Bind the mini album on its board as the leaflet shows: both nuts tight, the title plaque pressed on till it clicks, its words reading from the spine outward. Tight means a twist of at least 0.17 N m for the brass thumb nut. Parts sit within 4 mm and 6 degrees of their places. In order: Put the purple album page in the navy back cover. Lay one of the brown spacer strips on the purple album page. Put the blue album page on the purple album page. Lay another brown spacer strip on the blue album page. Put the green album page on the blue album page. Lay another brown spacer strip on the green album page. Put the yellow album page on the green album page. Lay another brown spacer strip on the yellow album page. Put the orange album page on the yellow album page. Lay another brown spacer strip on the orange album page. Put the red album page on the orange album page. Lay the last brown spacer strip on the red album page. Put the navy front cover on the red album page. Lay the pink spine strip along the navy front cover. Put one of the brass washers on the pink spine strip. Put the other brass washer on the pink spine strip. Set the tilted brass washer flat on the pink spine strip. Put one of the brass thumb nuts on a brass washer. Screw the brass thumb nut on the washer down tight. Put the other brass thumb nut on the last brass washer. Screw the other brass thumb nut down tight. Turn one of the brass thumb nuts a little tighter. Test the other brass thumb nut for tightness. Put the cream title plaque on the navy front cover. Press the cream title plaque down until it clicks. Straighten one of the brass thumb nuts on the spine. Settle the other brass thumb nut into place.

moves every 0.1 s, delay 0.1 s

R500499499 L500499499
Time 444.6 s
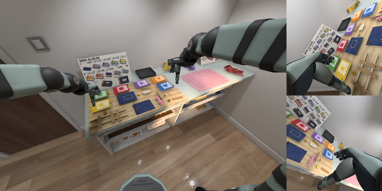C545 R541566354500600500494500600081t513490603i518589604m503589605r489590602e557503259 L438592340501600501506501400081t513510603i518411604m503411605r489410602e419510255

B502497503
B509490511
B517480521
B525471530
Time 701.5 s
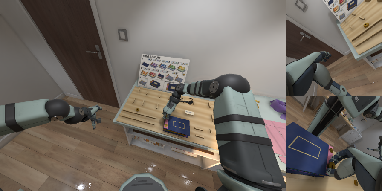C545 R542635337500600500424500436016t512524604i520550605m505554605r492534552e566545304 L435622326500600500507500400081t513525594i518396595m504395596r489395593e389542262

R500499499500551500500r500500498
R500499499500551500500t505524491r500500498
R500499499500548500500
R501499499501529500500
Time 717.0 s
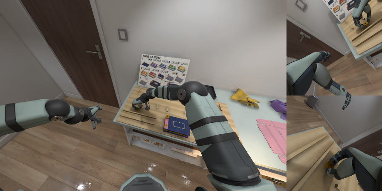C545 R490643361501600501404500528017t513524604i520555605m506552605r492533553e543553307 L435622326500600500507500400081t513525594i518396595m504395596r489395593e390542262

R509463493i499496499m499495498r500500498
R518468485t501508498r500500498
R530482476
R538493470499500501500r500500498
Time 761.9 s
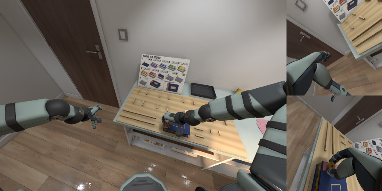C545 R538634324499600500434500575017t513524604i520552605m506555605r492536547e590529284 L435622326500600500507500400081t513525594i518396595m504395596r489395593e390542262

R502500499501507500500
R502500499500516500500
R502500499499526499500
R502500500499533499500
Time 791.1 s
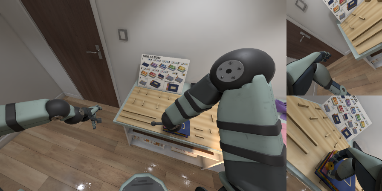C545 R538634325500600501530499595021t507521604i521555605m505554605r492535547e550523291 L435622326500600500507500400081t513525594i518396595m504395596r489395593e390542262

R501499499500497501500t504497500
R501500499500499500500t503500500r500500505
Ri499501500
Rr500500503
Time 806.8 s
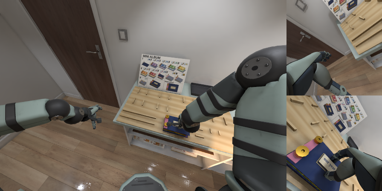C545 R559635325504600501534498594038t513513605i520564606m505565605r492536548e562521289 L435622326500600500507500400081t513525594i518396595m504395596r489395593e390542262

Rr500499505
hold
Rr500500502
Rt500501500
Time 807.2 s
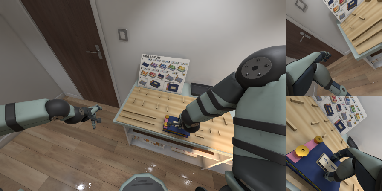C545 R559635325504600501534498594041t513512605i520566606m505566605r492534554e562521289 L435622326500600500507500400081t513525594i518396595m504395596r489395593e390542262

hold
hold
R501499499
R501497499
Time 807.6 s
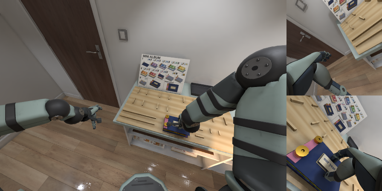C545 R559635325504600501534498594040t513513605i520566606m505566605r492534555e562521289 L435622326500600500507500400081t513525594i518396595m504395596r489395593e390542262

R500495499
R500493499
R501494499
R501497499
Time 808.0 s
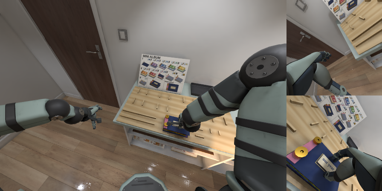C545 R559633325504600501534498594040t513513605i520566606m505566605r492534555e562520287 L435622326500600500507500400081t513525594i518396595m504395596r489395593e390542262

hold
hold
R500500501t500502500i500497500m500498500
R501500502t500506500i500493500m500494500
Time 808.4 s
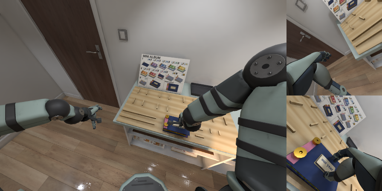C545 R559632325504600501534498594040t513513605i520566606m505566605r492534555e562519287 L435622326500600500507500400081t513525594i518396595m504395596r489395593e390542262

R501501501t500509500i500490500m500491500
Rt500511500i500491500m500489500
R500501499t500505500i500493500m500495500
R500501499t500505500i500495500m500495500
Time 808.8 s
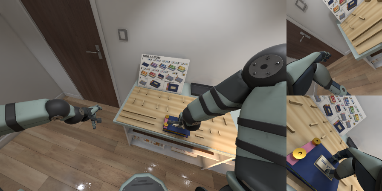C545 R559633325504600501534498594021t513522605i520556606m505556605r492534555e563520287 L435622326500600500507500400081t513525594i518396595m504395596r489395593e390542262

Rt500501499i500497499m500499499
Rt500506498i500496499m500496499r500500499
Rt500509497i499495498m500495498r500500497
Rt500508498
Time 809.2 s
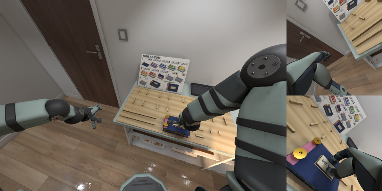C545 R559633325504600501534498594014t513525604i520551605m505553605r492534555e562520288 L435622326500600500507500400081t513525594i518396595m504395596r489395593e390542262

R501500499t499497501i500502500m500501501r500500502
R501501499t500495502i501503501m500502501r500500503
R501502499t500499501i500500501m500500501r500500501
R501502499t500498501i500502501m500500501r500500501
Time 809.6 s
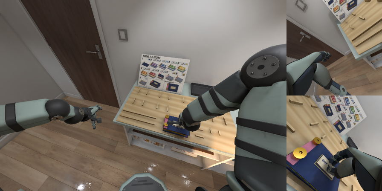C545 R559633325504600501534498594010t513528604i519550605m505551605r492534555e562520288 L435622326500600500507500400081t513525594i518396595m504395596r489395593e390542262

R501503499t500499501
Ri501502500
Rm500501500
Rt500497501
Rm500501500
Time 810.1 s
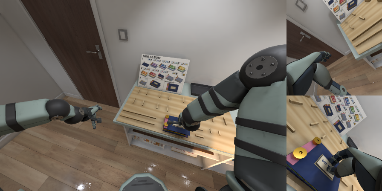C545 R559634326504600501534498594010t513529604i520552605m505551605r492534556e563521289 L435622326500600500507500400081t513525594i518396595m504395596r489395593e390542263

R501499499t500495500i500501500m500502500
R501496499t500491500i500504500m500505500
R500493500500501500500t500488500i500508500m500508500
R496492502500506500500t500491500i500509500m500508500
R491493506501511500500t500496500m500506500
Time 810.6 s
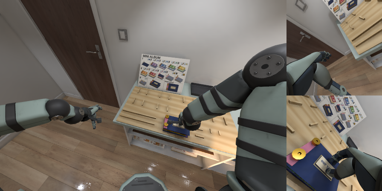C545 R559632326503600500535498594022t513521604i520555605m505556605r492534556e562519287 L435622326500600500507500400081t513525594i518396595m504395596r489395593e389542262

R484496512501519501500
R478499517500526501500
R478500518500527501500
R480500516500525501500
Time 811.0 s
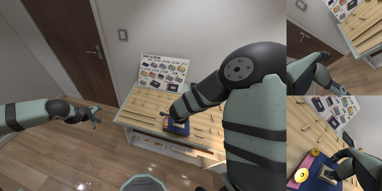C545 R554630330502600500555498584032t513517604i520562605m505562605r492534556e548520288 L435622326500600500507500400081t513525594i518396595m504395596r489395593e390542263

R485500512500519501500
R490500508500513501500
R494499505500509501500
R496500503500506501500
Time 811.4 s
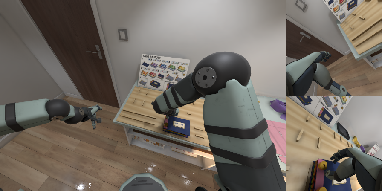C545 R546630337501600500579499561032t513517604i520562605m505562605r492534556e539525290 L435622326500600500507500400081t513525594i518396595m504395596r489395593e390542262

R497500502500504500500
R499499501500502500500
R500499500500502500500
R500500499
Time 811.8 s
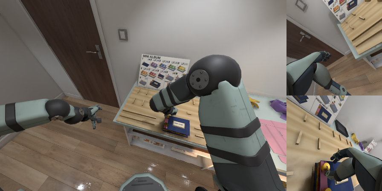C545 R543630338500600499585500553032t513517604i520562605m505562605r492534556e538526291 L435622326500600500507500400081t513525594i518396595m504395596r489395593e390542262

R500500499
hold
hold
R501500499501496501500
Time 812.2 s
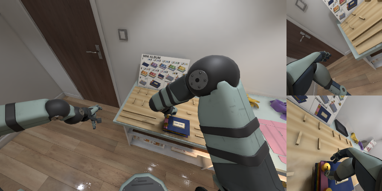C545 R543630338501600499585500552032t513517604i520562605m505562605r492534556e537526291 L435622326500600500507500400081t513525594i518396595m504395596r489395593e390542262

R501500499501491501500
R501500499500484500500
R500501499500476500500
R500501499500470500500
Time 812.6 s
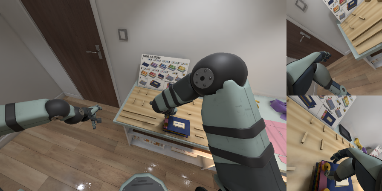C545 R543631338500600500577500564032t513517604i520562605m505562605r492534556e539525291 L435622326500600500507500400081t513525594i518396595m504395596r489395593e390542262

R500501499500467500500
R500501499500466501500
R501501499500468501500
R501501499501474500500
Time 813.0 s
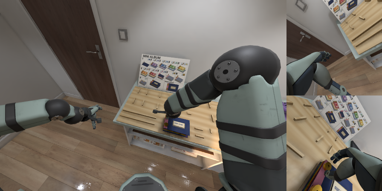C545 R542631338500600499539500592032t513517604i520562605m505562605r492534556e548522289 L435622326500600500507500400081t513525594i518396595m504395596r489395593e390542262

R501501499501480500500
R500501499500486500500
R500502499500492500500
R500503499
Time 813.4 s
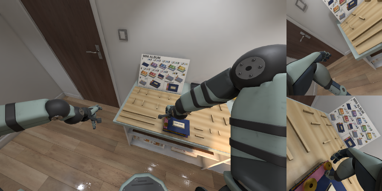C545 R542632338501600500506500600032t513517604i520562605m505562605r492534556e558521289 L435622326500600500507500400081t513525594i518396595m504395596r489395593e389542262

R500504499
R500503499
R501502499
R501501499
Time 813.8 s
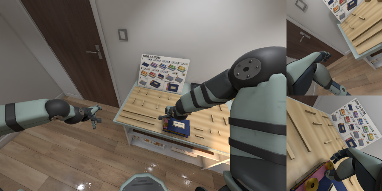C545 R542634338501600500505500600032t513517604i520562605m505562605r492534556e559522290 L435622326500600500507500400081t513525594i518396595m504395596r489395593e390542262

R501501499
hold
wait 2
R500500499t500504500i500497500m500496500
R499500499t500506500i500495500m500495500
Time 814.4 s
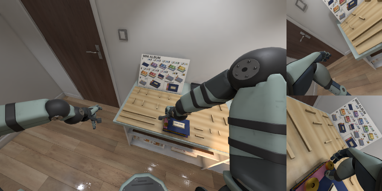C545 R542634338501600500505500600032t513517604i520562605m505562605r492534556e559523291 L435622326500600500507500400081t513525594i518396595m504395596r489395593e390542262

Rm500495500
Rt500505500i500495500m500495500
Rt500499500i500495500m500495500
R500499499500501500500i500495500m500495500
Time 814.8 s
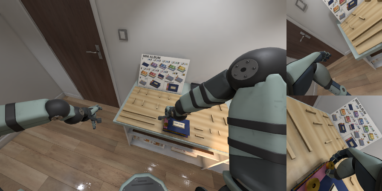C545 R542634338501600500505500600023t513521605i520557605m505557605r492534556e559523291 L435622326500600500507500400081t513525594i518396595m504395596r489395593e390542262

R500499500500507500500i500495500m500499500
R501500499500515500500i500495500
R501500499500523500500t500502500i499498500m500499500
R501500499500528500500t501511498i499496499m500494498r500500499
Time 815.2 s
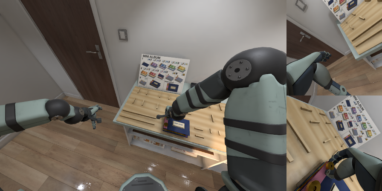C545 R542634339500600500512500599021t512520605i521552605m505554606r492534556e554523291 L434622326500600500507500400081t513525594i518396595m504395596r489395593e389542262

R501500499500529500500t502518495i498493497m499490496r500500497
R501500499500528500500t502519495i498492497m499489496
R502500498500517500500t504518494i498492497m499488495
R502499498500506500500t506520493i498491496m500487494r500500498
